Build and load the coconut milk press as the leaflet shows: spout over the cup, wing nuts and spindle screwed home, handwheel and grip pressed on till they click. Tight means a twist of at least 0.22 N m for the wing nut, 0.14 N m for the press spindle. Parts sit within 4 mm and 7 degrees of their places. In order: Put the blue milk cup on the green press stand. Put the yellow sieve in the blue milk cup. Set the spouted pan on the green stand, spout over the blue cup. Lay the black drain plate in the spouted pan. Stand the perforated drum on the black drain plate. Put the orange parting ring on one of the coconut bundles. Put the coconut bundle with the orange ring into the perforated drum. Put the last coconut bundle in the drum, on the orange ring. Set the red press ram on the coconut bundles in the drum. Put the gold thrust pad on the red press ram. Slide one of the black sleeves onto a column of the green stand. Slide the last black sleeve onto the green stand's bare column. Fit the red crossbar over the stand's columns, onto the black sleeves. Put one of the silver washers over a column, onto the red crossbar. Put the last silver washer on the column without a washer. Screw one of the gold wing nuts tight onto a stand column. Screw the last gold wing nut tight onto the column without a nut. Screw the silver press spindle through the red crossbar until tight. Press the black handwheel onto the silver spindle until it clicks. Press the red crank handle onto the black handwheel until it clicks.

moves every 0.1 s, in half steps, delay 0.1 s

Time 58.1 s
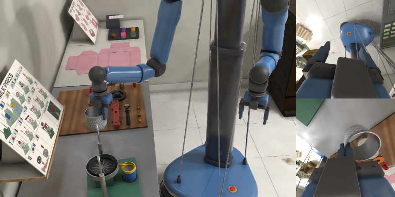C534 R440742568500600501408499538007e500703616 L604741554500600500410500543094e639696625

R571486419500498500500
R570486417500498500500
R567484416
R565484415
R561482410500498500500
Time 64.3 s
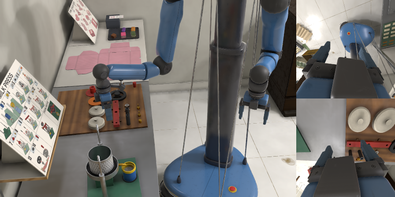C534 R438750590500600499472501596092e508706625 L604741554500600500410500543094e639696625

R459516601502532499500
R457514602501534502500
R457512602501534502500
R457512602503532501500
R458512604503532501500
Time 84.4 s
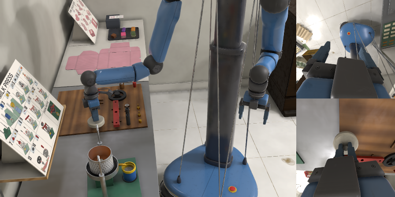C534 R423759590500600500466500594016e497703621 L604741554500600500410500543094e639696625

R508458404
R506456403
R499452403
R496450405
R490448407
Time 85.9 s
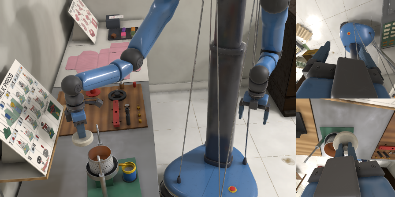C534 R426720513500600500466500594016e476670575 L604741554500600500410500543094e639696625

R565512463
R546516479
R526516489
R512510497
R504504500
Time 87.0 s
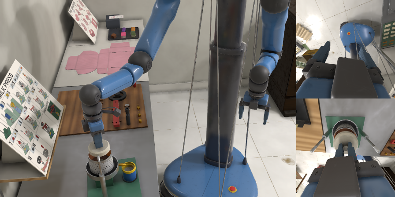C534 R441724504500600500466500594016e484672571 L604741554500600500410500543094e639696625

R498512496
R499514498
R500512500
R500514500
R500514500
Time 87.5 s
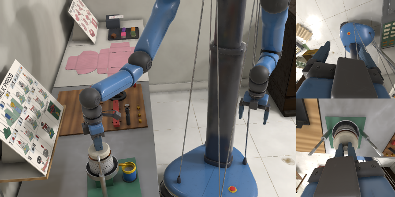C534 R441728503500600500466500594016e484672571 L604741554500600500410500543094e639696625

R500518500
R501528502
R500536500
R500542500
R500532500
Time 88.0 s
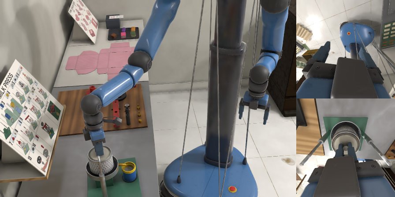C534 R441736503500600500466500594016e484672571 L604741554500600500410500543094e639696625

R500518500
R500508500
R500506500
hold
hold
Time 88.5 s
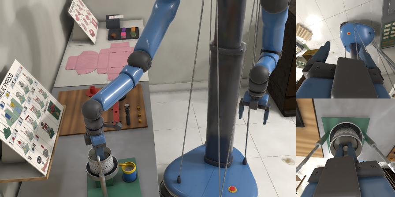C534 R441740503500600500466500594016e484671570 L604741554500600500410500543094e639696625

R500500500500500500513
hold
hold
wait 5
R501496502
R501478502
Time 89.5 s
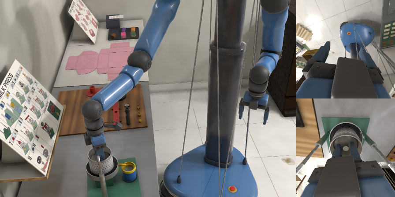C534 R441740503500600500466500594029e483671570 L604741554500600500410500543094e639696625

R495460504
R475446523
R454440547
R446452569
R445470587502500499503
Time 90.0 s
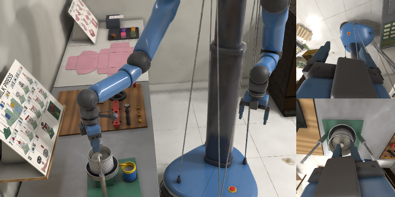C534 R436729508500600500466500594029e482674574 L604742554500600500410500543094e639696625

R454490599
R465504605500500500504
R475516608
R482522609502500499506
R484528610
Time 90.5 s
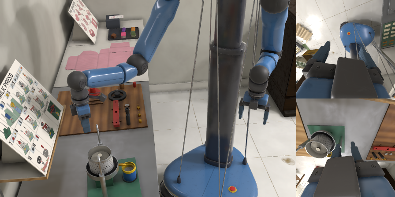C534 R424727535500600499466501594033e480685590 L604741554500600500410500543094e639696625

R486530607502500499503
R489532606
R492532607
R492532607
R492530607500500500504
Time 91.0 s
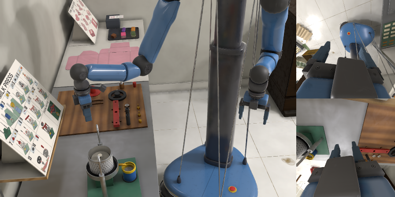C534 R421735565500600500466500594039e485696607 L604741554500600500410500543094e639696625

R491530605
R491530605
R492530607
R492528607
R490526608
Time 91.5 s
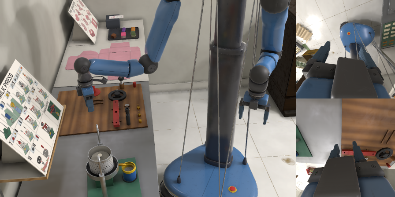C534 R419743594500600499466501594043e492701621 L604741554500600500410500543094e639696625

R488526609
R488524609
R487522607
R486520607
R484518608
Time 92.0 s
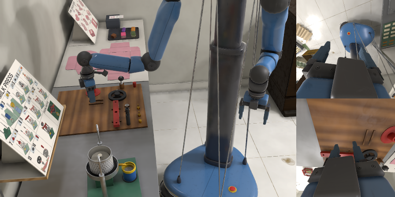C534 R415750624500600499466501594043e494703630 L604741554500600500410500543094e639696625

R484516608
R484514608
R482514609
R481514607
R481512596
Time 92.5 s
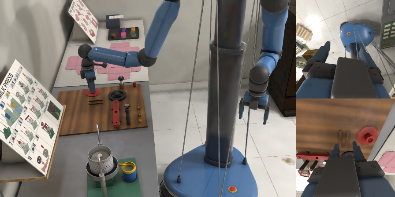C534 R411755654500600499466501594043e489701639 L604741554500600500410500543094e639696625

R484512582
R489512557
R492508533
R496504517
hold
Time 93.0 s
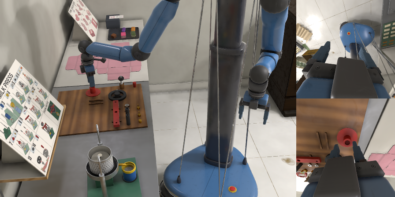C534 R407759673500600499466501594043e482697646 L604741554500600500410500543094e639696625

hold
hold
R500500500
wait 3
R500518500
R500536500
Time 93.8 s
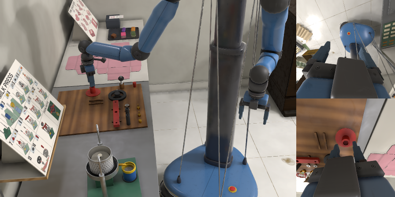C534 R407759674500600500466500594043e482697647 L604741554500600500410500543094e639696625

R500540500
R500532500
R500522500
R500512500
R500506500
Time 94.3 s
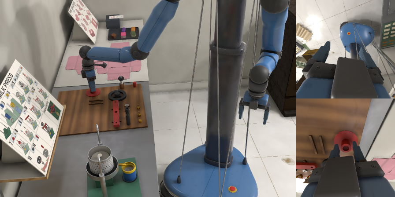C534 R407768674500600500466500594043e481696647 L604741554500600500410500543094e639696625

R502504499
R500502500
R500500500501500502476
hold
R500500500500500500500
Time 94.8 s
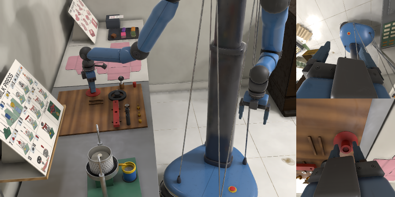C534 R407769674500600500466500594043e481696647 L604741554500600500410500543094e639696625

hold
hold
hold
hold
hold
R501482497
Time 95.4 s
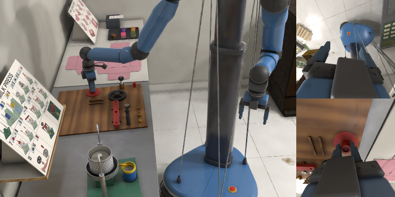C534 R407769674500600500466500594031e481696647 L604741554500600500410500543094e639696625

R504464490
R513450462
R523446434
R527452413
R528460404
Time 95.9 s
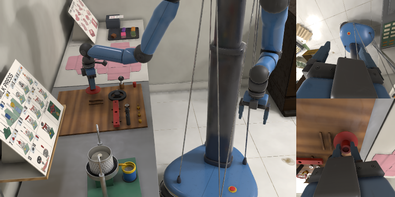C534 R410759666499600500466500594031e487700643 L604741554500600500410500543094e639696625

R528468400
R528472398
R527476396
R524476395
R524476395
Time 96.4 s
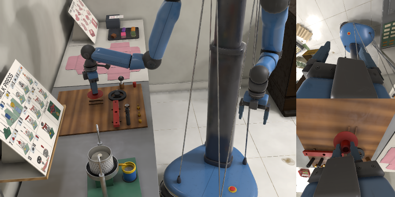C534 R417750639500600500466499594031e496704634 L604741554500600500410500543094e639696625

R522478394
R519478393
R517478394
R515478394
R510476392
